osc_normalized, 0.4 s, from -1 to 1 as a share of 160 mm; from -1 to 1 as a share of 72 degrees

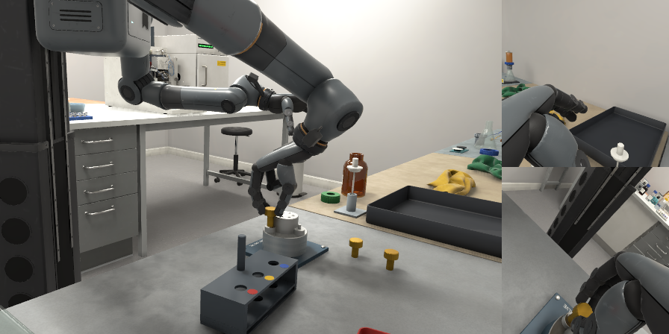R 415 -207 94, 0 1 -100, -85 53 0, 15, tips 17 32 123, 25 63 124, 6 63 124, -14 43 56. L 542 152 216, 43 -64 -64, -90 -29 -32, 96, tips 17 13 122, 29 -106 123, 6 -107 125, -18 -107 121. Base. Camera 342 -971 337, 4 98 -21, 100 -3 4

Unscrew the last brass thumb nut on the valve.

[0.004, 0.003, 0.002, 0.005, -0.001, 0.665, 1.00, -0.005, -0.030, 0.025, 0.000, 0.015, 0.011, 0.000, 0.018, 0.012, 0.000, 0.000, 0.000, 0.000, 0.000, 0.000, 0.000, 0.000, 0.000, -1.00, 0.000, 0.000, 0.000, 0.000, 0.000, 0.000, 0.000, 0.000, 0.000, 0.000, 0.000, 0.000, 0.000, 0.000, 0.000]
